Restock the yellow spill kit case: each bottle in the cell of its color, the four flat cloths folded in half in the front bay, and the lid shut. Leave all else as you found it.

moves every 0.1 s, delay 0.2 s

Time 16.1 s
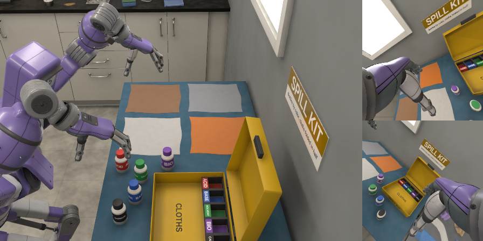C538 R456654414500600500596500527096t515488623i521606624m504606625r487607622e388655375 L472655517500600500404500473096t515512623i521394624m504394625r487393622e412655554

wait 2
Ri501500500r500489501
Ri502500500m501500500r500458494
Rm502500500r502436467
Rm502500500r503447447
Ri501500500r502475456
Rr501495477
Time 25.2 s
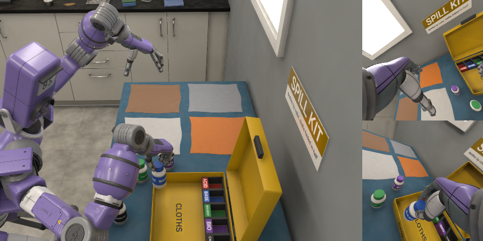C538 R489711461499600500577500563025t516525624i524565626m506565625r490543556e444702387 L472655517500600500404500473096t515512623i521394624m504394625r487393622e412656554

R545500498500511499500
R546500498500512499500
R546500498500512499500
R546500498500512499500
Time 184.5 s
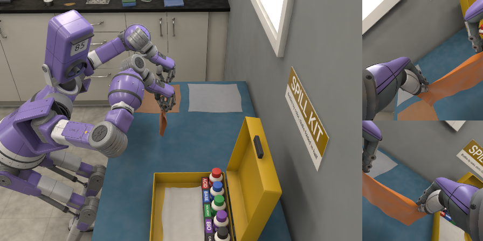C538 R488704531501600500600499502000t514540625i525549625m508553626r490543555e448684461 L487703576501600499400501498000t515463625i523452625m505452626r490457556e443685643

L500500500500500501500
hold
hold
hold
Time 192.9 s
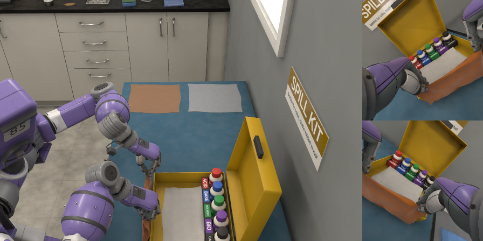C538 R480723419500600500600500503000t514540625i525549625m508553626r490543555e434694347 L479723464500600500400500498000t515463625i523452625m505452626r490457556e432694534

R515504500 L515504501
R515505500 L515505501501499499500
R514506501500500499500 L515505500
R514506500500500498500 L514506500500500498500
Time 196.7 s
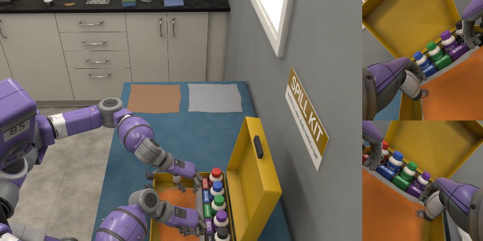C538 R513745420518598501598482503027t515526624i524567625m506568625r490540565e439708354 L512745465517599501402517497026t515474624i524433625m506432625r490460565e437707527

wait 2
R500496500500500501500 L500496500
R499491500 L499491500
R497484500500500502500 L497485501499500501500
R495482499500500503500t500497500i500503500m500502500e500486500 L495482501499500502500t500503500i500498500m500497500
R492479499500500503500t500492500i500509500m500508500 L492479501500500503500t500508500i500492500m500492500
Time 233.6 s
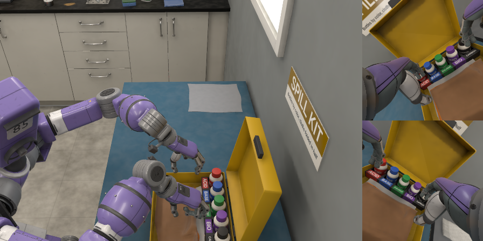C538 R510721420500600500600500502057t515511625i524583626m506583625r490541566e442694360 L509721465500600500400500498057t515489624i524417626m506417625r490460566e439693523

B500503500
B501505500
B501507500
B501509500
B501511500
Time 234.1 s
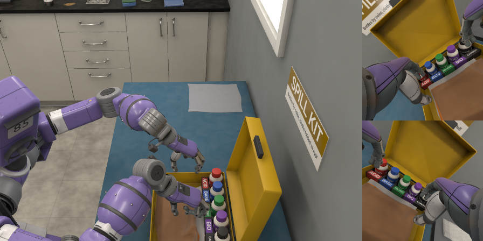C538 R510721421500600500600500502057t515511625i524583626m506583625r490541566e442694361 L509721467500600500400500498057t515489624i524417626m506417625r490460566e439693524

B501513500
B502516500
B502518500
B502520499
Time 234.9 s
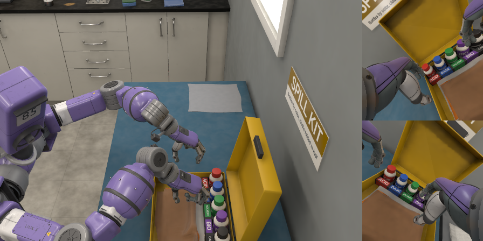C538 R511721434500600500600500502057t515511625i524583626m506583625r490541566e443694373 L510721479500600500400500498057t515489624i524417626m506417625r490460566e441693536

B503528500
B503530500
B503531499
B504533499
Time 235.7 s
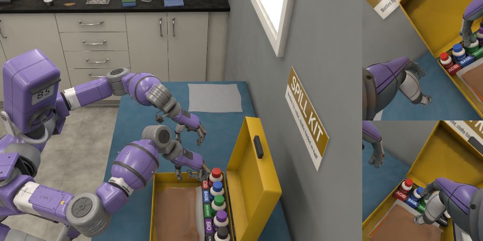C538 R513721459500600500600500502057t515511625i524583626m506583625r490541566e445694397 L512721504500600500400500498057t515489624i524417626m506417625r490460566e442693560

B504539500
B504540500
B504541500
B504542499
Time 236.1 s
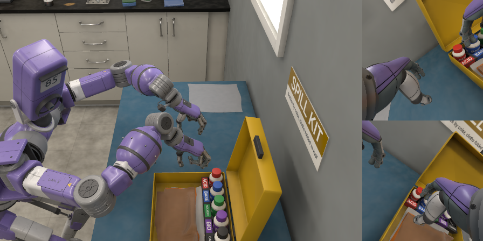C538 R514721474500600500600500502057t515511625i524583626m506583625r490541566e446694413 L513721520500600500400500498057t515489624i524417626m506417625r490460566e444693575

B504541499
B505542499
B505542500
B505544500
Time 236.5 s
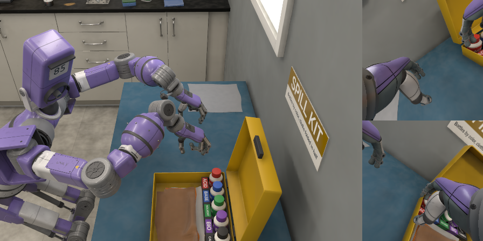C538 R515721491500600500600500502057t515511625i524583626m506583625r490541566e447694430 L515721536500600500400500498057t515489624i524417626m506417625r490460566e445693592

B504543500
B504544499
B504544499
B504543500
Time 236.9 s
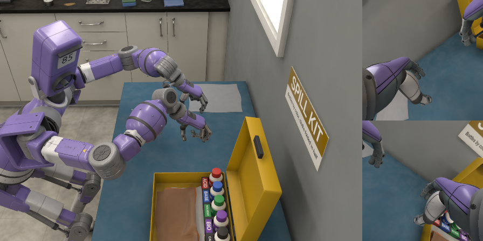C538 R517721509500600500600500502057t515511625i524583626m506583625r490541566e448694447 L516721554500600500400500499057t515489624i524417626m506417625r490460566e446693610

B505543500
B505542500
B504542499
B504542499
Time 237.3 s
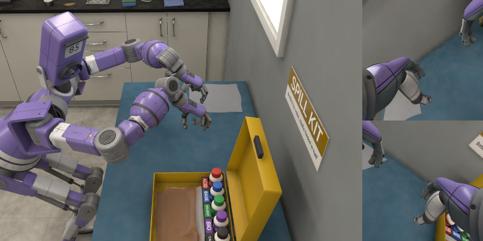C538 R518721526500600500600500502057t515511625i524583626m506583625r490541566e450694465 L517721572500600500400500499057t515489624i524417626m506417625r490460566e448693628

B504540499
B504540500
B504539500
B504538500
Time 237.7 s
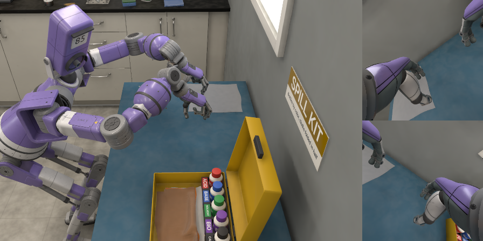C538 R519721543500600500600500501057t515511625i524583626m506583625r490541566e451694482 L519721588500600500400500499057t515489624i524417626m506417625r490460566e449693645

B504538500
B504536500
B504535499
B503534499
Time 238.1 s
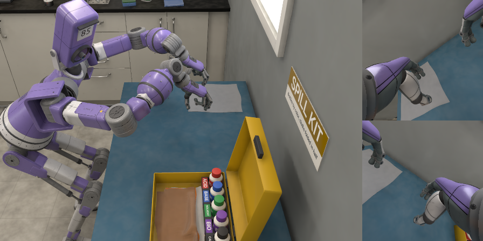C538 R521721559500600500600500501057t515511625i524583626m506583625r490541566e452694498 L520721604500600500400500499057t515489624i524417626m506417625r490460566e451693660

B503532500
B503530500
B503529500
B503528499
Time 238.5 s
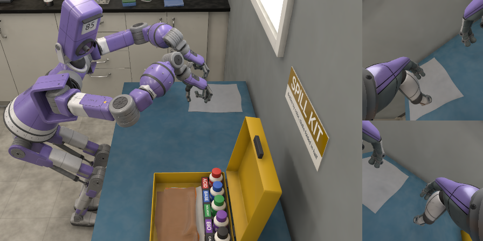C538 R522721572500600500600500501057t515511625i524583626m506583625r490541566e453694511 L521721618500600500400500499057t515489624i524417626m506417625r490460566e452693674

B503525500
B502523500
B502522500
B502520499
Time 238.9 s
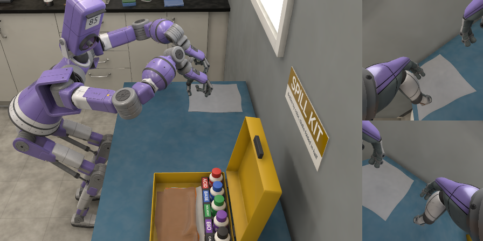C538 R523721583500600500600500501057t515511625i524583626m506583625r490541566e454694523 L522721628500600500400500499057t515489624i524417626m506417625r490460566e453693685

B502519500
B502516500
B502514500
B501512500
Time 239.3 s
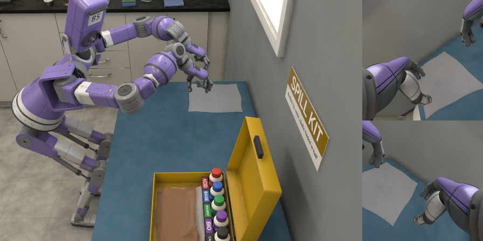C538 R523721591500600500600500501057t515511625i524583626m506583625r490541566e455694531 L523721637500600500400500499057t515489624i524417626m506417625r490460566e454693694

B501510500
B501508500
B500505500
B500503500
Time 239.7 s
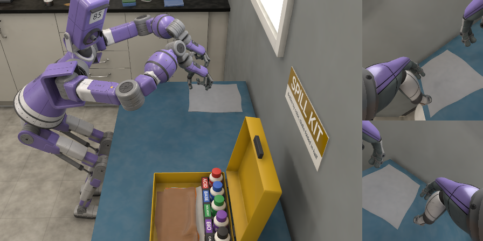C538 R524721596500600500600500501057t515511625i524583626m506583625r490541566e455694536 L523721641500600500400500499057t515489624i524417626m506417625r490460566e454693699

hold
hold
hold
R502503501t500502500m500499500 L502503501t500498500m500501500
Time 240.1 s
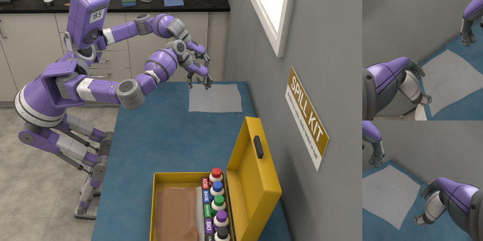C538 R524721597500600500600500501057t515511625i524583626m506583625r490541566e455694538 L523721642500600500400500499057t515489624i524417626m506417625r490460566e454693701

R505507502t500508499i499497499m500497499r500500499 L505507502t500492500i499503500m500503500r500500499
R509512504t500503500i500498500m500498500r500499500 L509512504t500497500i500502500m500502500r500500501
R511515504t500505500i500498500m500497500 L512515504t500495500i500502500m500502500r500499500
R513517505t500498500i500498500r500500501 L514517505t500501500i500502500m500502500r500500501
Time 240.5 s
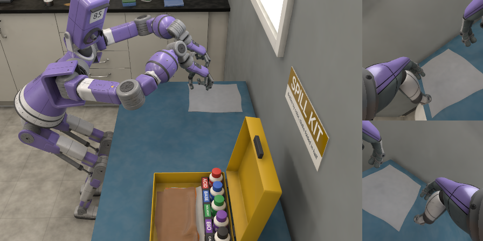C538 R525723597500600500600500501051t515515624i524581625m506581625r490541565e456694539 L525723643500600500400500499052t515485624i524418626m506419625r490460565e454693701

R514519506m500499500 L515518506
R515520507i500499500 L516519507t500502500m500501500
R515520507 L516520507
R515520506500500499500 L516520506
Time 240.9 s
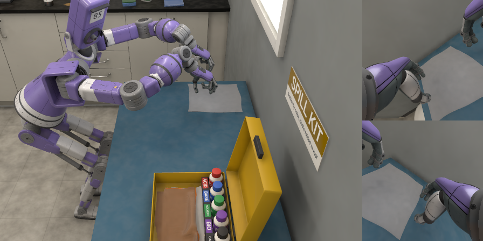C538 R531730600500600500600500501050t515515624i524579625m506579625r490540566e458698542 L530730645500600500400500499049t515485624i524420626m506421626r490460566e455697700

R515520506 L516520506
R514521506 L515520506500499499500
R513520506 L514521506
R510521504e503508509 L511521505
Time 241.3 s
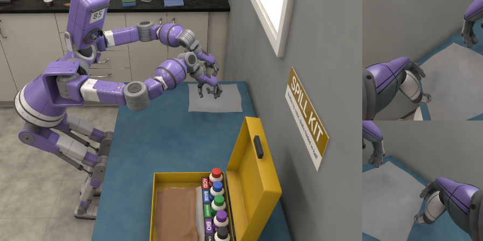C538 R537738602500600500600500501050t515514624i524579626m506579625r490540566e460702547 L537739648500600500400500499050t515486624i524421626m506421626r490460566e456701698

R508522503e502507506 L508523503
R504523501 L505522501
R501521500 L502521500
R500516500 L501516500
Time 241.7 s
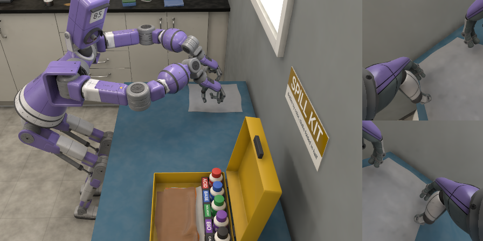C538 R541747604500600500600500501050t515514624i524579626m506579625r490540566e461705551 L541747650501600500400501498050t515486624i524421626m506421626r490460566e457705696

R500512500 L499512500
R500507500 L500506500
L500502500
hold
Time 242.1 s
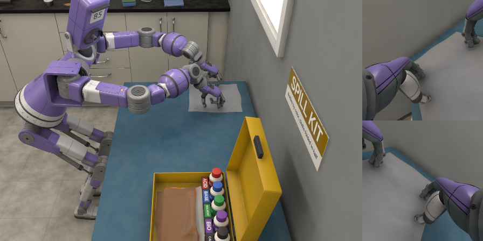C538 R541754604500600500600500501050t515514624i524579626m506579625r490540566e461709551 L541754650501600500400501498050t515486624i524421626m506421626r490460566e457709696

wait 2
R500501500 L500501500
L500502500
R500502500
R500503500 L500502500
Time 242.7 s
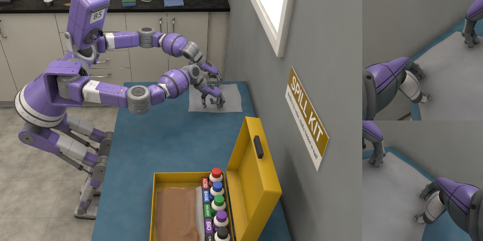C538 R541754604501600500600499501050t515514624i524579626m506579625r490540566e461709551 L541754650501600500400501498050t515486624i524421626m506421626r490460566e457709696

R500503500 L500503500
R500504500
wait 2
R500503500 L500503500
Rt500503501i500497500m500498501 Lt500497500i500503500m500503500
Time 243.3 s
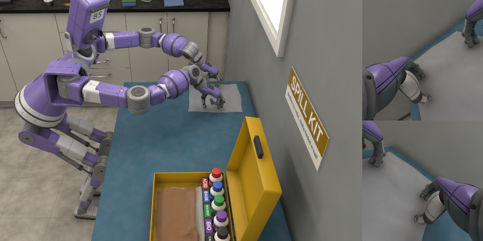C538 R541754604501600501600499501050t515514624i524579626m506579625r490540566e461710551 L541754650501600500400501498050t515486624i524421626m506421625r490460566e457709696

Rt500505500i500495500m500495500 Lt500495500i500505500m500505500
Ri500495500 Li500505500
R500504500t500505500i500495500m500494500 Li500505500m500505500
Rt500505500i500494500m500495500 Lt500495500i500506500m500505500
Ri500494500m500495500 Li500506500m500505500
Rt500506500i500494500m500494500 Lt500495500i500506500m500506500
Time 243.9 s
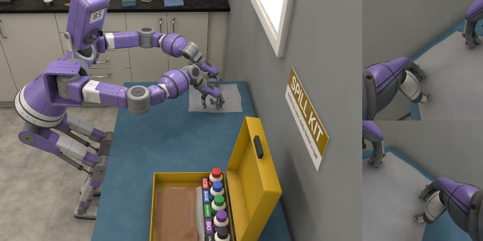C538 R541754604501600501600499501045t515515624i524574626m506575625r490540566e461710551 L541754649501600500400501498044t515484625i524426626m506424625r490460566e457709696

R500503500t500501500i500494500 Lt500494500i500507500m500506500
Ri500494500m500495500 Li500507500m500506500
Ri500494500m500494500 Lt501494499i500508499m500506499
Ri500494500 Lt500494499i500506499m500506499
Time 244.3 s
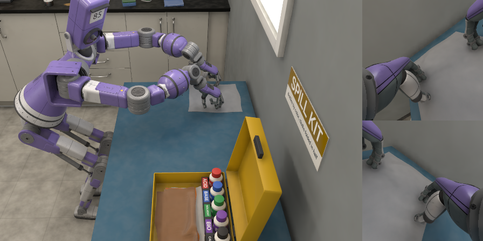C538 R541754604501600501600499501039t515515625i524567626m506570626r490540566e461709551 L541754650501600500400501498037t514482625i524431626m506429626r490460566e457709696

Ri500493500m500494500 Lt500494500i500503499m500506500
Ri500493499m500499499
R499504500i500493500m500499499 Lt500496500m500505500
Ri500494500 Lt500495500m500506500
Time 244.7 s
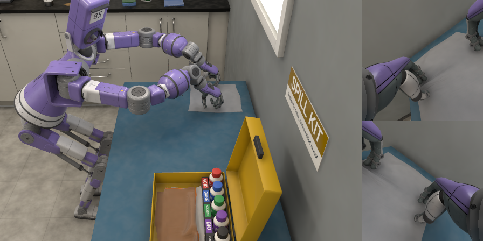C538 R541754604501600500600499501034t515515625i524560626m506568626r490540566e461709551 L542754650502600500400502498026t515475624i524433626m506436625r490460566e457709696

Ri500495500 L500503500t500495500m500506500
Ri499492499 Lt500494500m500506500
Rt500507499i499495498m500498499 Lt501493500m500506500
Rt501516498i498492497m500494498r500500498 Lt501497499m500506499
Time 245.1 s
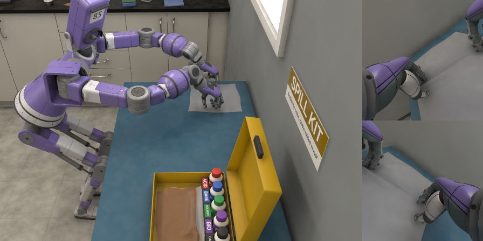C538 R541754604501600500600499501030t515516625i525554626m506567625r490540566e461710551 L541754649501600500400501498019t514473625i524435626m506442626r490460566e457709696

Rt502524495i497492496m499490497r500500497 L501503501m500506499
Rt502526494i498494497m499490497 Lm500506500
Rt502520494i499496498m500491497r500500497 Lm500505500
R501502500t502515496i499496498m500493498r500500497 Lt501489498i499504499m499502498r500500499
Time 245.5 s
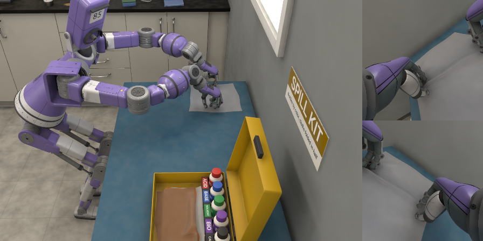C538 R540754604501600500600499501011t515526624i521542622m506562624r490540565e461710551 L541754649501600500400501498015t515472625i524435626m506448625r490460566e457709696

Rm500495499 Lt501482495i499509498m499505496r500500497
Rt503515496i499496498m500496500r500500497 Lt502477492i498511496m499507494
R501503500t503516495m500497500 Li499509497r500500497
Rt503516495i498497498m500497500r500501497 L500502500t501484494m499508495r500500497
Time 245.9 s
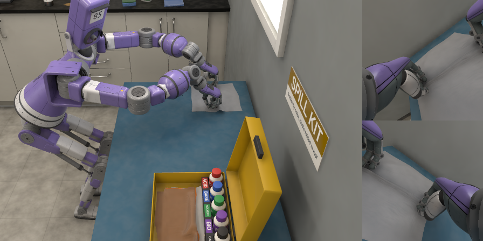C538 R541755604501600500600499501000t514534622i522541622m506552621r490540561e461710551 L541754650501600500400501498004t515465623i523438625m506452624r490460565e457709696

Rt503516495m500497500r500501497 Lm499509496r500500497
L501503499r500500497
Rt504516495r500501498 Li499503500m499510496r500500497
Rm500498499 Lt500484494
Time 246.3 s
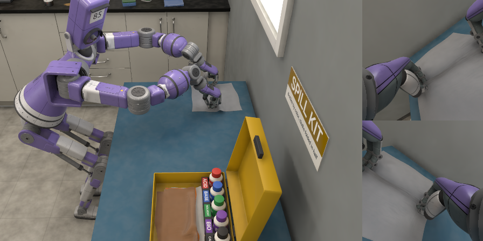C538 R541755604501600501600499501000t513536622i522542622m506548621r490541558e461710551 L541755650501600500400501498000t517460622i523445623m507451624r490460561e457709696

Ri498493497r500502499 Li499503499m497510495r500499497
R501503499 Lt500483494i500504499m497511495
L500503499
Rt503514495i496494497 Lr500499499
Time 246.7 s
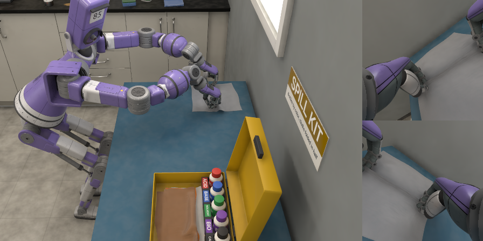C538 R541755604501600500600499501000t514538622i523544623m506548622r490542556e461710551 L541754650501600500400501498000t518461623i522446623m508451625r490460558e457709696

Lt500483493
Lr500499499
Rm499497499 Li499505498r500498499
R501503499499500500500i498493497 Lm501509495
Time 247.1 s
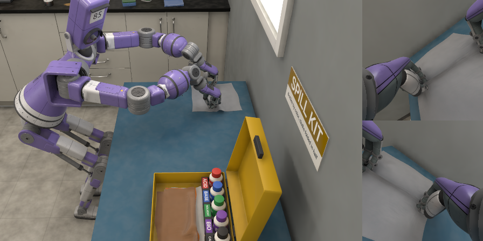C538 R541755604501600501600499501000t514538622i522544623m506548622r490543556e461710551 L541754649501600500400501498000t517460623i523446624m504454624r490458556e457709696

hold
R501501499 L500500500
R501498499i497495498 L500498499m499510495
R501493500 L500494499
R501488500 L499489500
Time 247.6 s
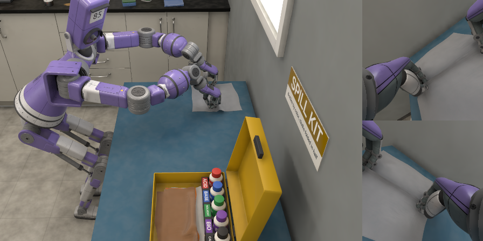C538 R541755604501600500600499501000t514539622i524543623m505548622r490543556e461710551 L541754650501600500400501498000t518460623i523446624m506453625r490456555e457709696

R500486501 L498487501t499482493
R500488500i497494497 L499488500i499505498
R500492501 L499493500
Ri498497498 Li499506498
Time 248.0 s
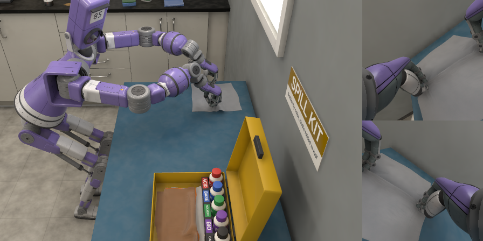C538 R541751604501600500600499501000t514540622i523543623m505548622r490543556e461708552 L541751650501600500400501498000t519460623i523446624m507453625r490456555e457707697

hold
Rt503511496i498497498m500498499 L500500500
Rt502502500i499500500m501501501r500501498
R500500500t501496501i500502501m500504502
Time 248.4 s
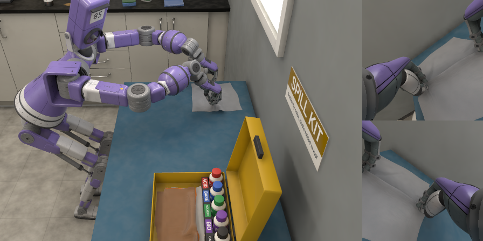C538 R541749604501600500600499501000t514541622i523545624m505548622r490543556e461707552 L541749650501600500400501498000t519460623i523446624m507452626r490456555e457707697

R502497500t501492502i502508502m501509503r500499500
R503494501t501484502i503519503m500519503r500498505
R503494501t501479502i501527501m501523502r500498508
Rt500482501i499523500m500521500r500498506
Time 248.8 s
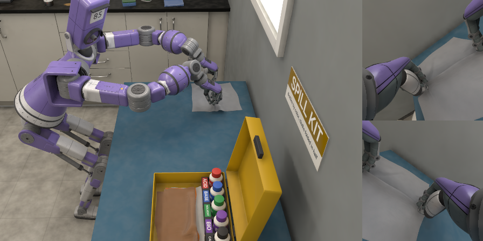C538 R542748604501600500600499501002t515536623i524551625m506555625r490543555e461707552 L541749650501600500400501498000t519460623i523446624m507452626r490456555e457707697

Ri498515498r500499506
Rr500499505
hold
Ri500501500
